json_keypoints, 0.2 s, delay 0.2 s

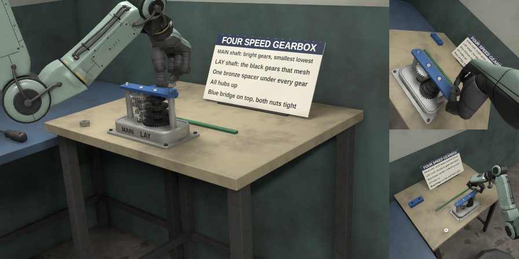R 518 -87 149, 0 0 -100, 93 36 0, 13, tips 23 34 129, 23 77 131, 8 55 75, -13 52 67. Base. Camera -427 -1104 494, 67 67 -32, 69 -72 -6
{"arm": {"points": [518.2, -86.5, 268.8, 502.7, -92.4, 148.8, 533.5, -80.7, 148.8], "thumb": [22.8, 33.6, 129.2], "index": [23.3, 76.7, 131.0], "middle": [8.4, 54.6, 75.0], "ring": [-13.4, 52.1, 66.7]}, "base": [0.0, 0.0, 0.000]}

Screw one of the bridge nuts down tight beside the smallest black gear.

{"arm": {"points": [517.7, -86.1, 258.8, 508.1, -89.5, 138.8, 526.9, -82.6, 138.8], "thumb": [22.8, 38.7, 127.1], "index": [24.6, 68.6, 127.0], "middle": [8.4, 54.6, 74.9], "ring": [-13.4, 52.2, 66.6]}}
